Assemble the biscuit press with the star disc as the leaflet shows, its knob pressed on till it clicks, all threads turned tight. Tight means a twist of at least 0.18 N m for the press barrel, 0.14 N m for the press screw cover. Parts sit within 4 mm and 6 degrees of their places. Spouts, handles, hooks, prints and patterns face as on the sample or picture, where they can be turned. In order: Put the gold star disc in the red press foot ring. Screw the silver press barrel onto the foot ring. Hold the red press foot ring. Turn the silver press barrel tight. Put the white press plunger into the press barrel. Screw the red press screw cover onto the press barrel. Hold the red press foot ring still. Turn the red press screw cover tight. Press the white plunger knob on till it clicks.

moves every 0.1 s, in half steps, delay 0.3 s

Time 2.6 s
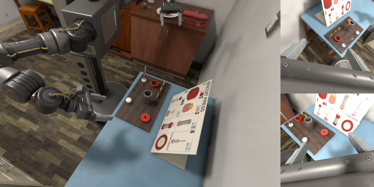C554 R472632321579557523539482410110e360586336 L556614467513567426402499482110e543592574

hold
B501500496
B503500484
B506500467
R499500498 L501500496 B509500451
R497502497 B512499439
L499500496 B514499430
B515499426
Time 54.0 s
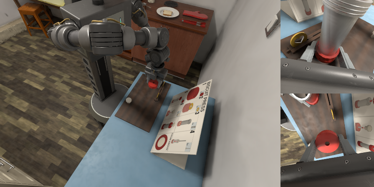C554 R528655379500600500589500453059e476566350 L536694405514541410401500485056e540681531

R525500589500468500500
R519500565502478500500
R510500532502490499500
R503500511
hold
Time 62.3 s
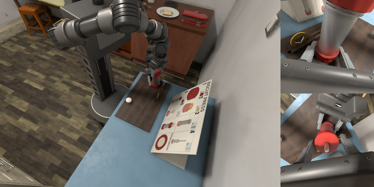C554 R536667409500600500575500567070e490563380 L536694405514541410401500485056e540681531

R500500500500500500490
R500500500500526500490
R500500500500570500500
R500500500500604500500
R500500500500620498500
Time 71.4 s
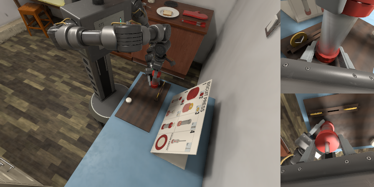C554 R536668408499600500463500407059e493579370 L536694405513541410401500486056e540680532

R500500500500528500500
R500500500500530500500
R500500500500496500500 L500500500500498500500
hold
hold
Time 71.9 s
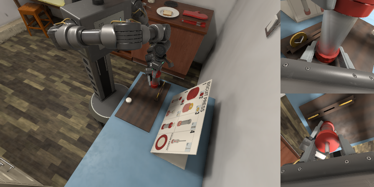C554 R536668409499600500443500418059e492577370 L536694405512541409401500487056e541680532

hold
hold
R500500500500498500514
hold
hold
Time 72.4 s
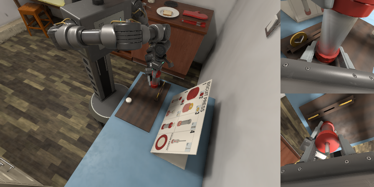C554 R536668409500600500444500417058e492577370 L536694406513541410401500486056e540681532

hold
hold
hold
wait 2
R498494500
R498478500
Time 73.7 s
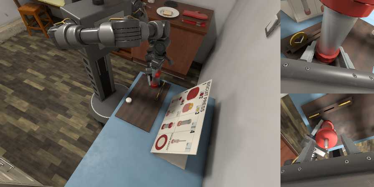C554 R534663408501600501447501415072e490574368 L536694406513541410401500486056e541680532

R407502462505446464500
R410516450506442460500
R420530440506442460500
R431544433506444462500
R440550427505446464500
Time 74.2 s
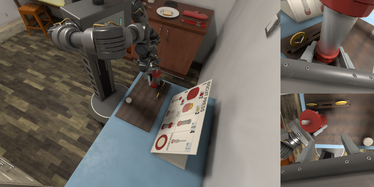C554 R517661402523597507480512403072e475571346 L536694406513541410401500486056e541680532

R445554426505444464500e302632396
R445552426503444464484e286626427 Le502500499
R445552426504446462500e289608461
R445550426504448462500
R449546433503452466500
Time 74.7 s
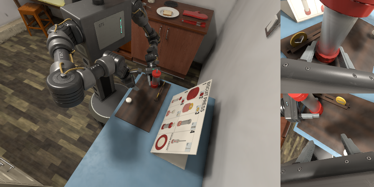C554 R501671385545585529532515406072e439596314 L536694406513541410401500486056e541680532

R456536445502460469500
R470524463502470478500
R481516477501482488500
R492508490501490494500
hold
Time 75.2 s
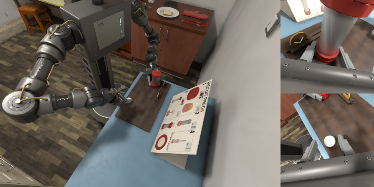C554 R488682368551569551569503428056e398615310 L536694405513541410401500486056e541680532

R500500500
hold
hold
R507508506
R513518514500500502500
R521528524
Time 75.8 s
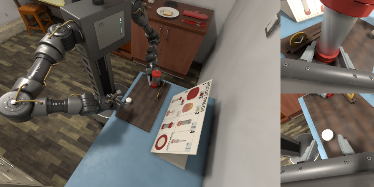C554 R486685365550565557575499434056e394616310 L536694405513541410401500486056e541680532

R526532527
R526532527500502500500
R523530522
R514520516
hold
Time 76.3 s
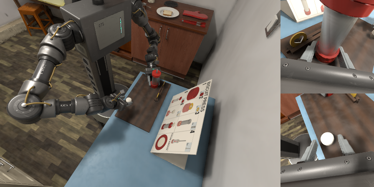C554 R490690370550566557575500434056e400620310 L536694405513541410401500486056e541680532

hold
R500498500500500500460
R500498500500500500460
R500500500500500500460
R500500500500500500460
R500500500500500500462
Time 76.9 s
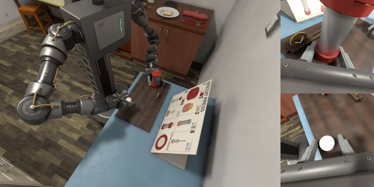C554 R492694372550566556575500434056e404623311 L536694405513541410401500486056e541680532

hold
hold
R500488500
R501472502500502500500e501480496
R514450512500506500500
R531434524502510500500
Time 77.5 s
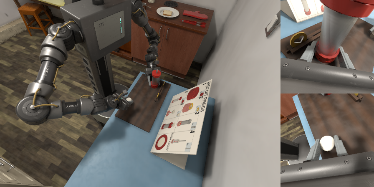C554 R492693372550566556575500434036e404623311 L536694405513541410401500486056e541680532

R545422534500512500500
R550416538500514500500
R552412540500516500500
R552412540500516500500e568446499
R552414540500516500500e577438505
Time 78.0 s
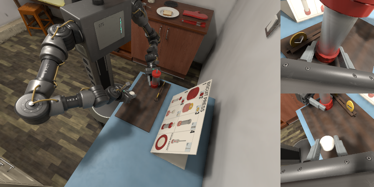C554 R498679377554566553570500429036e408618310 L536694405513541410401500486056e541680532

R554416541500518500500e582436509
R560424546500518500500e596440518
R567436552500518500500e608438530
R575454561500518500500e618446540
R579472564500518500500e624454555
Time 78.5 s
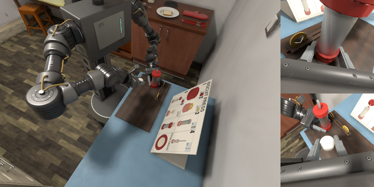C554 R511658387561566545559500419036e425605310 L536694405513541410401500486056e541680532

R582484566500518498500e622468562
R579496564500516498500e609474565
R565500554500514500500e590482560
R548500537500510500500
R528498521
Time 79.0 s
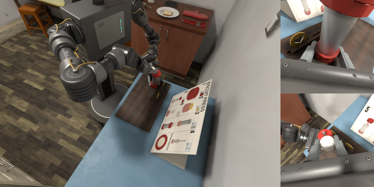C554 R530650403567566535547500411036e453592321 L536694405513541410401500486056e541680532

hold
hold
hold
hold
R500502500
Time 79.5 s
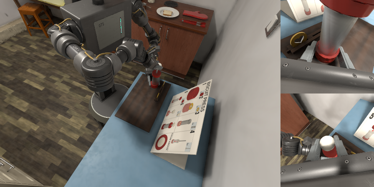C554 R539650410568566531541500409036e467590331 L536694406513541410401500486056e541680532

R498506500
R496510499
R496512501
R498512501
R500512502
R500512500
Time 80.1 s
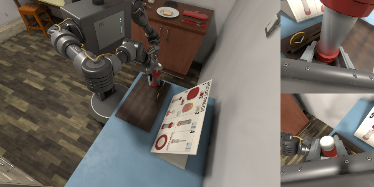C554 R538651410568566531541500409036e467591331 L536694406513541410401500486056e541680532

R500512500
R498512500
R498512500
R500512500
R500512500
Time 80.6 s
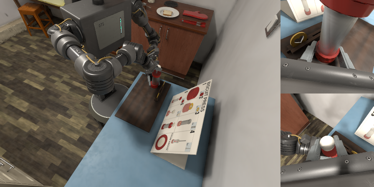C554 R538654410568566531542500409036e468594331 L536694406513541410401500486056e541680532

R500512500
R498516500
R500522500
R500524500
R500528500
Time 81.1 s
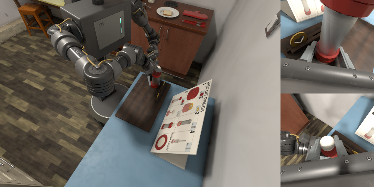C554 R538655410569565532541500409036e467597330 L536694406513541410401500486056e541680532

R502502499500500502500 L502502499500500500500
hold
R502502500
hold
hold
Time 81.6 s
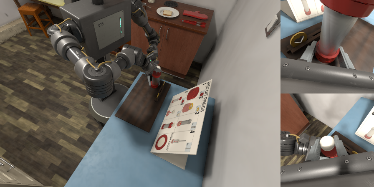C554 R538656410570564532541500409036e467598330 L536694406513541410401500486056e541680532

R500502500
R500502500499500504500
R500500500
R500500500500500502518 L502502500500500500520
R500498500
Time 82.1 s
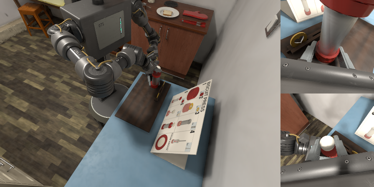C554 R538656410569565531541500409036e467598330 L536694405513541410401500486056e541680532

hold
R500498500 L500500500
R498498500 L499498504
R488490497 L497492514
R480480491 L495484528
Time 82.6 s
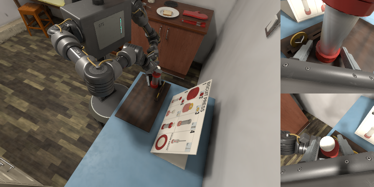C554 R538656410569566531541500409054e468597330 L536694405513541410401500486076e541680532

R465464485 L494472546
R457452483 L493462560
R455438480 L492448564
R463436484 L490442555
R472446489 L494452538
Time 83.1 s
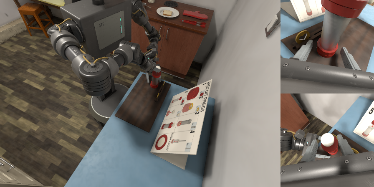C554 R533651407569566531541500409054e465593329 L535690412513541410401500486076e541678536

R484464492 L497476518e524470512
R493482496 L501492504e518482503
R499494498
hold
hold
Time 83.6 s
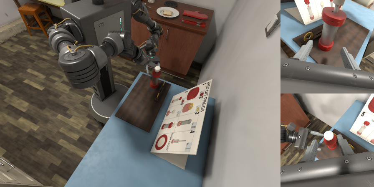C554 R526638404569566531541500409054e457580326 L534680422513541410401500486076e546668546

hold
hold
hold
hold
hold
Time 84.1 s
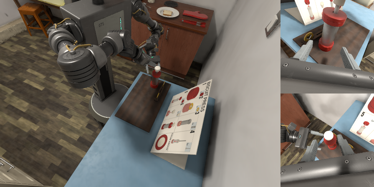C554 R526638404569566531541500409054e456579326 L534680422513541410401500486076e547667546

hold
hold
hold
hold
hold
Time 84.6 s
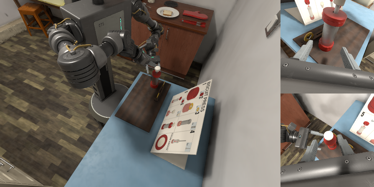C554 R526638404569566531541500409054e456579326 L534680422513541410401500486076e547667546

done
